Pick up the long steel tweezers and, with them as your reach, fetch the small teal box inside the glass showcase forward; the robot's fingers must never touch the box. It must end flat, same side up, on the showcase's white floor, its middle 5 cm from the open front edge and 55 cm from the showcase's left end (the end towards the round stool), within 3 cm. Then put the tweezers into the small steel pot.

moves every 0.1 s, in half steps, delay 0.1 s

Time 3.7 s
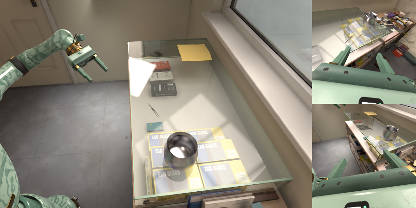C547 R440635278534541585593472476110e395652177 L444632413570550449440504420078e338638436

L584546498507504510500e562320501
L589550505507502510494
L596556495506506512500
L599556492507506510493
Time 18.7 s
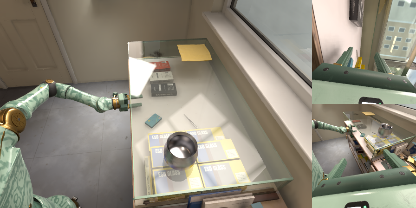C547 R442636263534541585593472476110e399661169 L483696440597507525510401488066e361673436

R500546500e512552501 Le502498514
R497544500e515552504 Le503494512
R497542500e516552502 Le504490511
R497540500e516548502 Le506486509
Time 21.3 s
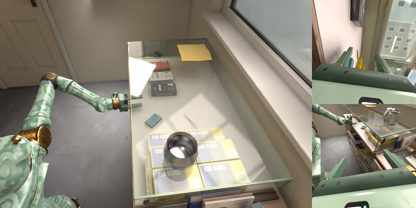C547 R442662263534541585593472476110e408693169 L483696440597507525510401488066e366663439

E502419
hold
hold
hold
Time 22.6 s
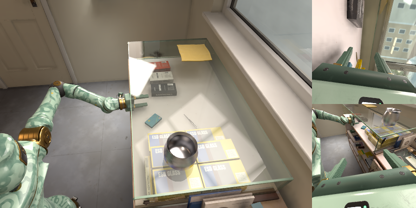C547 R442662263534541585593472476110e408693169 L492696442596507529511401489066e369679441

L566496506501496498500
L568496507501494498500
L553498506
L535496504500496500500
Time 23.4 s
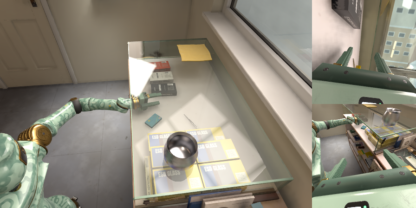C547 R442662263534541585593472476110e408693169 L509696445594507534511401490066e387705435

L499498502
hold
Le502512497
Le505534486
Le511554476
L498496499e516560467
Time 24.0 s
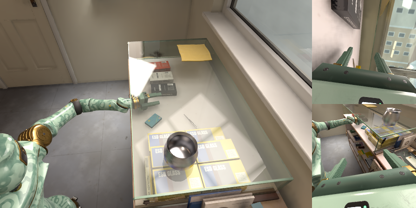C547 R442662263534541585593472476110e408693169 L509696445594507534512401490066e387708434

Le521564460
L499496502e524564456
Le529564449
Le533560445
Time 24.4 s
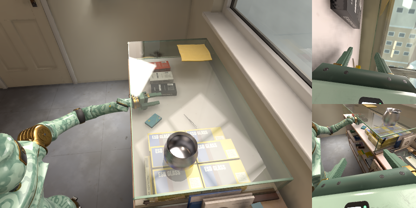C547 R442662263534541585593472476110e408693169 L509696445594508534512401490066e391721427

hold
Le512516481
hold
hold
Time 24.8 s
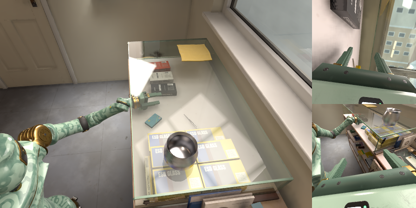C547 R442662263534541585593472476110e408693169 L509696445594508534512401490066e395729419

L525500497501508498500
L553500493501520498500
L572500492500526500500
L576500491500528500500
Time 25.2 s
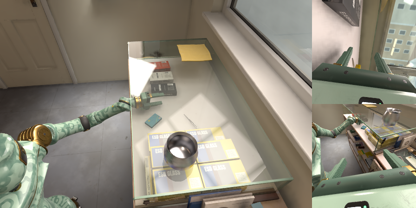C547 R442662263534541585593472476110e408693169 L515696444596507528511401488066e398725421

L575502488500528500500e546432523
L574502487500528500500e550432514
L571502484499526502500e557438499
R498498499 L567498479500524500500
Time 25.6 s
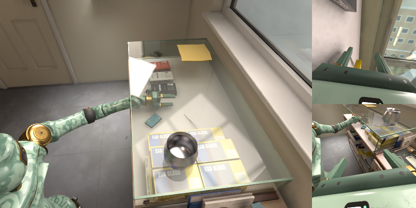C547 R442662263534541585593472476110e408693169 L531697441599507508508401487066e407712425

L561496467500520500500
L556498457502518501500
L546498450500516503500
L540498445499512502500
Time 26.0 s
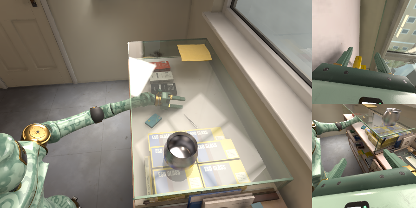C547 R442662263534541585593472476110e408693169 L544697435599508493507401485066e421706418

L536498447499508502500
L535500446502508501500
L527498452502508501500
L521498463
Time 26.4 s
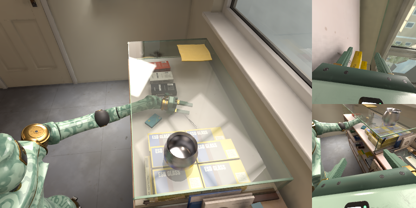C547 R442662263534541585593472476110e408693169 L552697424598509485507401485066e429703410

L512498479499502502500
L507498488500502500500
L501498496
hold
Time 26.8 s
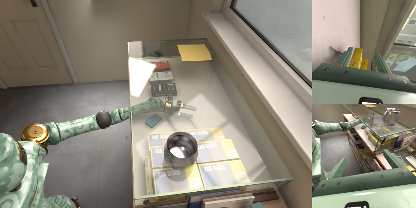C547 R442662263534541585593472476110e408693169 L555697418598510483507401485066e433702407

hold
hold
L514498495500494500500
L529500489500490500500
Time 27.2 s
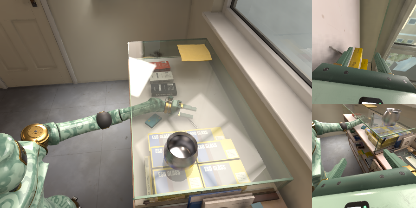C547 R442662263534541585593472476110e408693169 L556697418598510483507401484066e433702406

L535502484500488500500
L533502487500488503500
L521506493
L510508497501496506500
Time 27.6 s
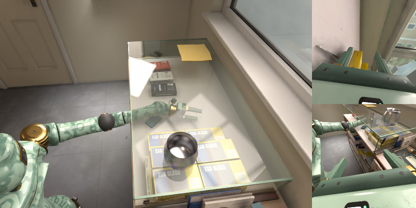C547 R442662263534541585593472476110e408693169 L563698415599511490509402485066e438698400

L502508501
L500504500500500503500
hold
hold
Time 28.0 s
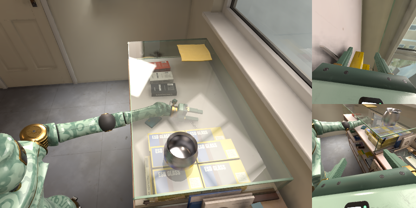C547 R442662263534541585593472476110e408693169 L563700415599513491512402485066e440696398

hold
L499502502
L496504502
L489504507
L479504514500502500500
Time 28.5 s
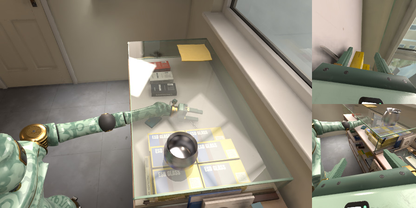C547 R442662262534541585593472476110e408693169 L563700415599513491512402485065e440696398

L472504519500504500500
L471504521500504500500
L472504519502504501500
L472504519502504501500
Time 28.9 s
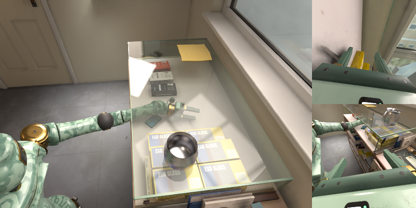C547 R442662262534541585593472476110e408693169 L559700418599513489511402485065e435700404

L475504516500504500500
L479504514500504500500
L484504511
L488504509
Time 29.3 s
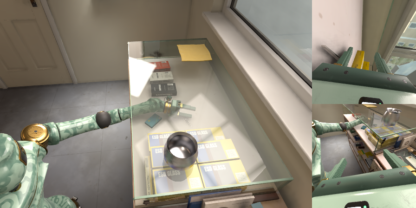C547 R442662262534541585593472476110e408693169 L554700421598513487511402485065e431703408

hold
hold
hold
L485504516
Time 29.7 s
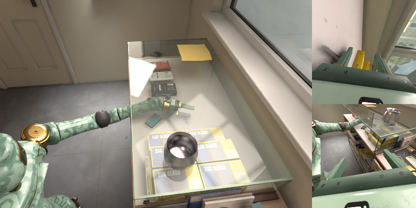C547 R442662262534541585593472476110e408693169 L553700422598513486511402485065e430703409

L472504529502500501500e474506528
L463506537e466506534
L463506537e468508531
L465506536502500501500
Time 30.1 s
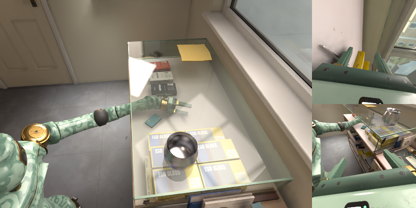C547 R442662263534541585593472476110e408693169 L549700426598513487511402485065e426704413

L466504537
L463504537503498500500
L462504536
L460506535502496501500
